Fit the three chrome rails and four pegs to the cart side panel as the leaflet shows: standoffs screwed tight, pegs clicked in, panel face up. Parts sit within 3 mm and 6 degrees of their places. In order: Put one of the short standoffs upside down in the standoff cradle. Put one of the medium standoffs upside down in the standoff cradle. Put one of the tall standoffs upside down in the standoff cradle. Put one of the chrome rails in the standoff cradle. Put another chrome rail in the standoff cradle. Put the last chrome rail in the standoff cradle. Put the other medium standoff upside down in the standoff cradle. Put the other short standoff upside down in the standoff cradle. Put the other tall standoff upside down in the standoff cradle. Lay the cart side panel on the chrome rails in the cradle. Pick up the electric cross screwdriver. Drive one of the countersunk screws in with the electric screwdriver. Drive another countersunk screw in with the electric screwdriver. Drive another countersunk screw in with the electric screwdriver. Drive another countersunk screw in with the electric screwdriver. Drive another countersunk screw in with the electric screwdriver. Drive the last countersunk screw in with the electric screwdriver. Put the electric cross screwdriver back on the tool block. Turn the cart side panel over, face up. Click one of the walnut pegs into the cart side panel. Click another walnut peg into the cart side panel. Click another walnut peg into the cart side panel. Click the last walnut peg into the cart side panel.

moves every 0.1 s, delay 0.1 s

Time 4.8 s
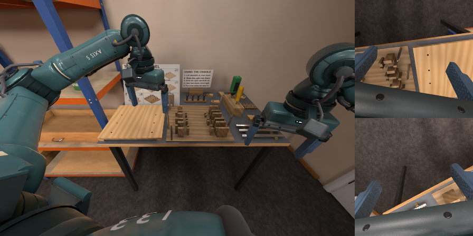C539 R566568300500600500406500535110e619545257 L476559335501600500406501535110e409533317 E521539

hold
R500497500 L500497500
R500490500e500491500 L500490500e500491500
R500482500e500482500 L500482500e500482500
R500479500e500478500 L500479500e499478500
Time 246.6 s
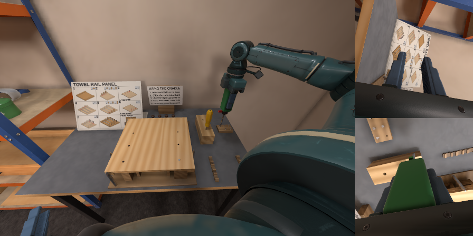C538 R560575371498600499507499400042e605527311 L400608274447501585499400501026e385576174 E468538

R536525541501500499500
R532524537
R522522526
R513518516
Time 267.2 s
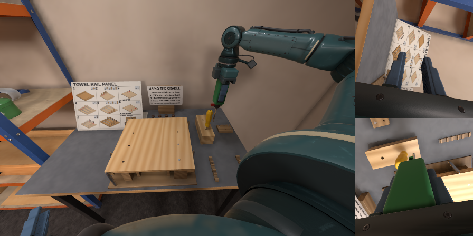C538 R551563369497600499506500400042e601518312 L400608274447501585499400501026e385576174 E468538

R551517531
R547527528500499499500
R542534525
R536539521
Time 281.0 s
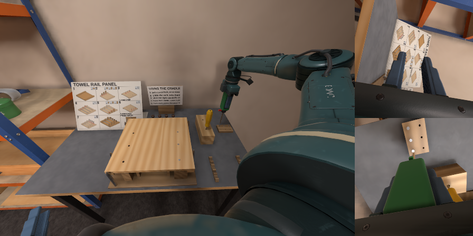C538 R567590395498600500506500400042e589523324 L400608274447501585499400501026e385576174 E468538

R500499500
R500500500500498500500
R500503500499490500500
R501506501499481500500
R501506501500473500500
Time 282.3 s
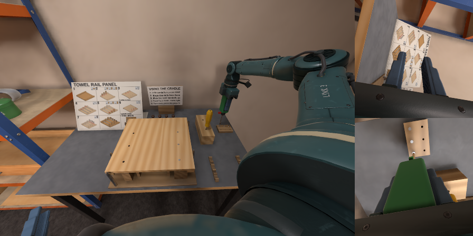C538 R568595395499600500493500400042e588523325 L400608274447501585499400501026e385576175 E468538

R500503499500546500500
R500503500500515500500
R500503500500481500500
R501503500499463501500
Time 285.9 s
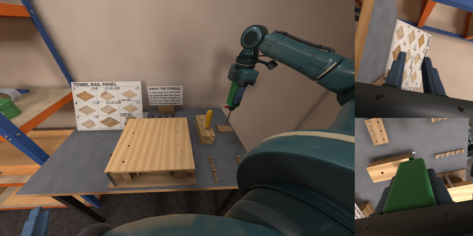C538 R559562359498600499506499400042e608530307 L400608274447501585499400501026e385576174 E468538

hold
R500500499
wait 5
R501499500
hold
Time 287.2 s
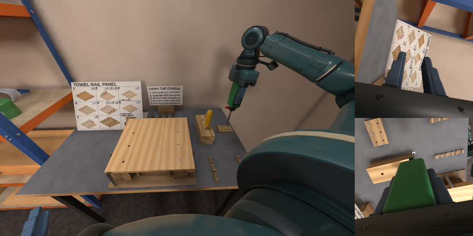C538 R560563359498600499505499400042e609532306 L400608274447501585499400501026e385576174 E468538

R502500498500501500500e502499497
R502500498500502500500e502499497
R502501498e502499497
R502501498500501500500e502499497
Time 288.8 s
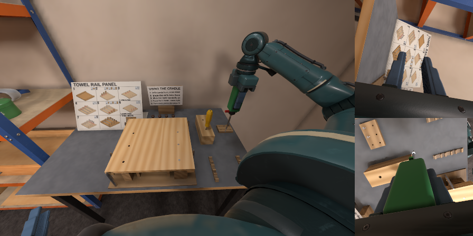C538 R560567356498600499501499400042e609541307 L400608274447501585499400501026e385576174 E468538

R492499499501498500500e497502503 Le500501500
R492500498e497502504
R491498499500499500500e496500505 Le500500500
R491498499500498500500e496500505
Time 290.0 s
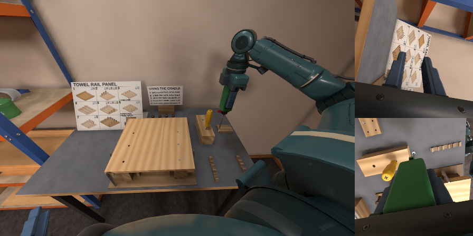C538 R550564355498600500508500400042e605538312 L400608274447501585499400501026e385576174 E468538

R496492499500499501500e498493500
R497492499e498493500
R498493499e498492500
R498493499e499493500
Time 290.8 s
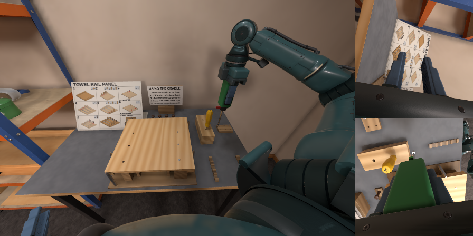C538 R548559354497600500509500400042e604532312 L400608274447501585499400501026e385576174 E468538

R501494500500501500500e500495499
R501494500e501494498
R502494499e501496498
R502495499e501496498
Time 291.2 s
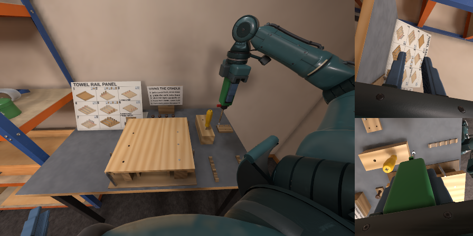C538 R548557354497600500508500400042e605530311 L400608274447501585499400501026e385576174 E468538

R502496499500501500500e501497498
Re501497498
R501497499
hold
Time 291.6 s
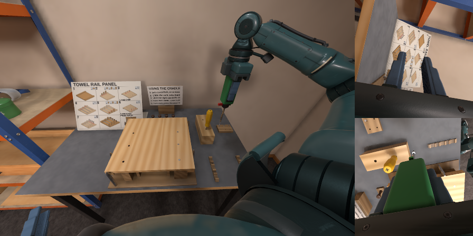C538 R549555354497600500507500400042e605529311 L400608274447501585499400501026e385576174 E468538

R501497500
hold
R500499500
hold
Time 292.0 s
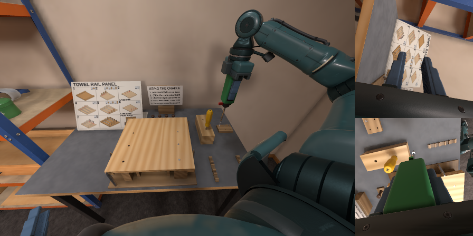C538 R549555354497600500507500400042e605529311 L400607274447501585499400501026e385576174 E468538

hold
R483498500
R464497500
R448497501
R441499501501501500500
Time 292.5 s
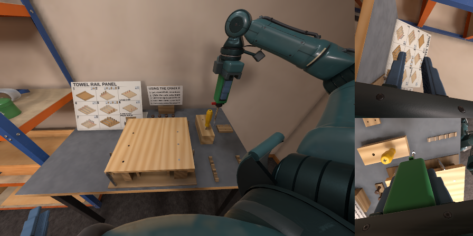C538 R537554354498600500507500400042e598521315 L400608274447501585499400501026e385576174 E468538

R437500501
R436499501
R436499501e449474518
R436500501e447477515
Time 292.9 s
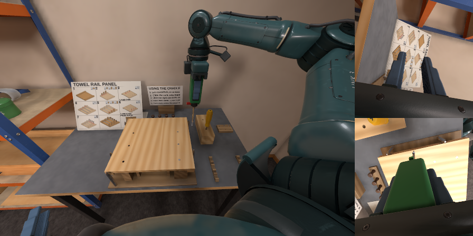C538 R510554354498600500506500400042e579509324 L400608274447501585499400501026e385576174 E468538

R437501501e444483513
R437502502500500500500e442489511
R437502502e440493508
R436503501e439497505
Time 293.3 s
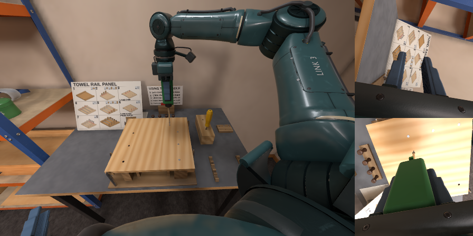C538 R483556355499600500506500400042e554503328 L400608274447501585499400501026e385576174 E468538

R436504501e438502501
R437504501e437507497
R439505502e437511493
R443506501e440514489
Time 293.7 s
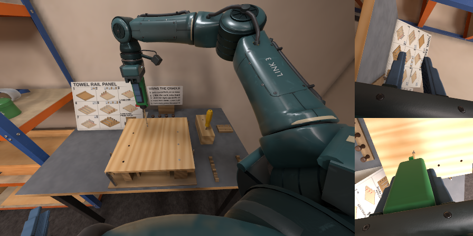C538 R457558355499600499506500400042e527506327 L400608274447502585499400501026e385576174 E468538

R457509501
R473510501
R488506502
hold
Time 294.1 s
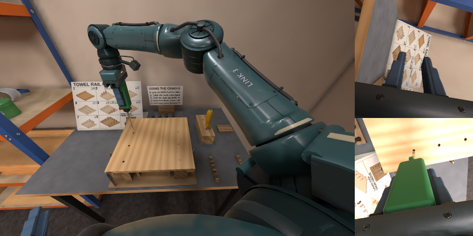C538 R444562355499600500506500400042e513512324 L400608274447501585499400501026e385576174 E468538

hold
hold
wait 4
R500504500
R499510499
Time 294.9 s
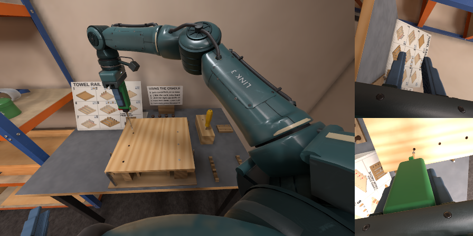C538 R444562355498600500506500400042e513512324 L400608274447501585499400501026e385576174 E468538

R499511499
R500507499
R501506499
R500508500
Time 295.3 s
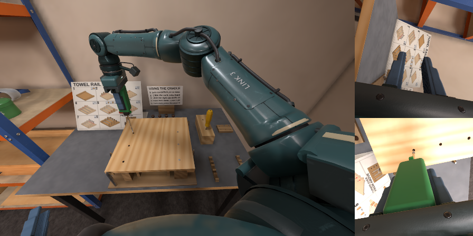C538 R444567355498600500506500400042e513513325 L400608274447501585499400501026e385576174 E468538

R500509500
R500509500
R501507500
R500505500
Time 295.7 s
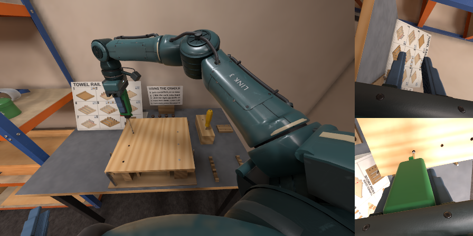C538 R444571355498600500506500400042e514515326 L400608274447501585499400501026e385576174 E468538

R500503500
hold
hold
R500504500
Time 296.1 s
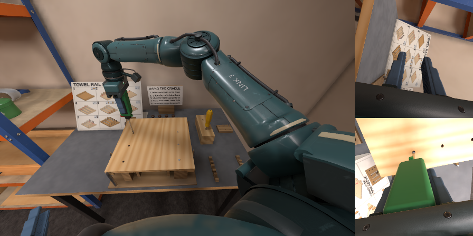C538 R444571355498600500506500400042e514515326 L400608274447501585499400501026e385576175 E468538

R500506500
R500509500
R500510500
R500511500
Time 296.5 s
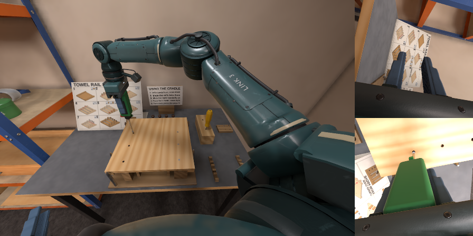C538 R443571355498600500506501400042e514516327 L400608274447501585499400501026e385576175 E468538

R500512500
hold
hold
R500512501
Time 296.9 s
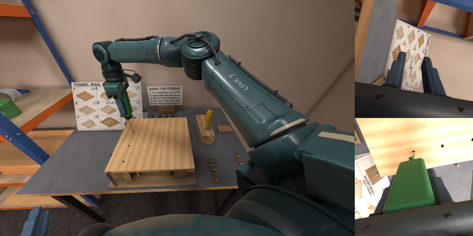C538 R443571355498600501506501400042e514516327 L400608274447501585499400501026e385576175 E468538

R500512501
hold
R499512500
R499512500
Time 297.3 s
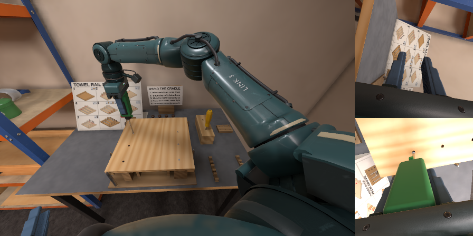C538 R443572355498600500506501400042e514516327 L400608274447501585499400501026e385576175 E468538

R500512500
hold
R500512501
hold
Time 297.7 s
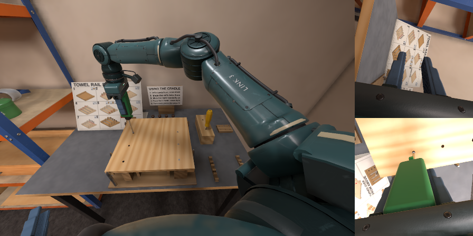C538 R443572355498600500507501400042e514516327 L400608274447501585499400501026e385576175 E468538

R499512500
R500512500
R500512500
hold
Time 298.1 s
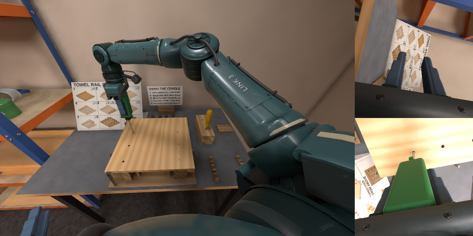C538 R443572355498600501507501400042e514516327 L400608274447501585499400501026e385576175 E468538

R500512501
R500513500
hold
hold
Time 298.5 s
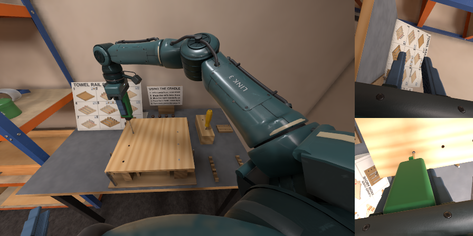C538 R443573355498600501507501400042e514516327 L399608274447501585499400501026e385576175 E468538

hold
R499512501
R499513501
R499513500500501500500
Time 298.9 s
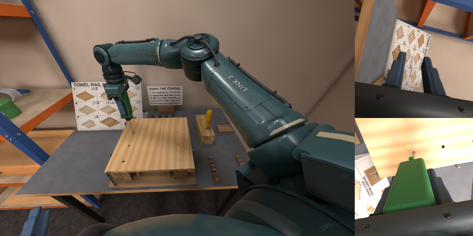C538 R443573355498600500507500400042e513517327 L399608274447501585499400501026e385576175 E468538

hold
hold
R500512501
R500512501
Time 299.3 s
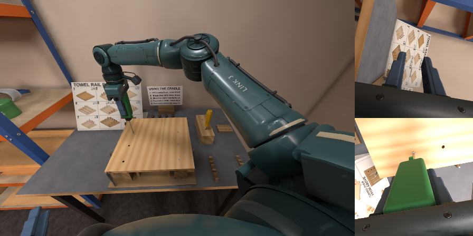C538 R443573355498600501507501400042e514517327 L400608274447501585499400501026e385576175 E468538

hold
R499513501
hold
hold
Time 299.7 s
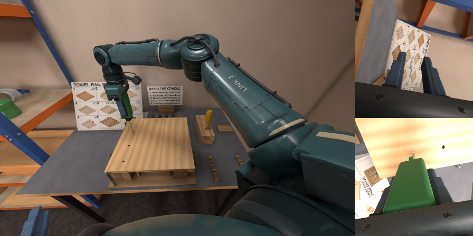C538 R443574355498600501507501400042e513517327 L399607274447501585499400501026e385576175 E468538

hold
R500513500
hold
hold
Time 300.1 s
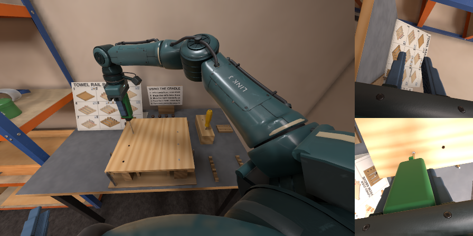C538 R443574355498600501508501400042e514517328 L399607274447501585499400501026e385576175 E468538

R499513501
hold
hold
R503502504
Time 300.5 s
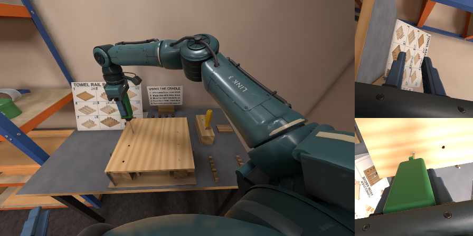C538 R443574355498600501508501400042e514517327 L399607274447501585499400501026e385576175 E468538

R509491508
R524484518
R540481527e529488507
R547486527e537490509
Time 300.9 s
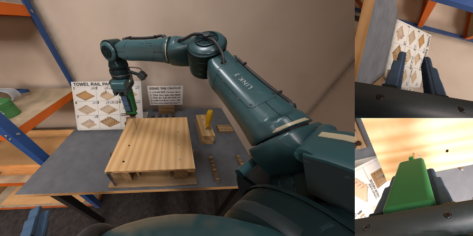C538 R453569361498600501506501400042e521514329 L400607274447501585499400501026e385576174 E468538

R552492527e542494510
R555495524e545497509
R556496522e544497506
R556497519e544500504
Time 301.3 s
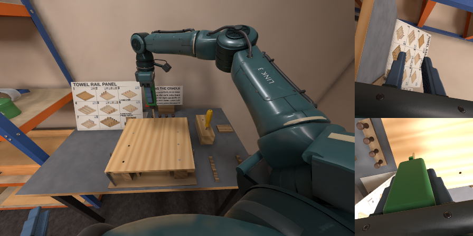C538 R475566372498600501506501400042e540512333 L400608274447501585499400501026e385576174 E468538

R557499518499500499500e543502501
R557500517e542503498
R557501517e541505496
R557502515e540506495
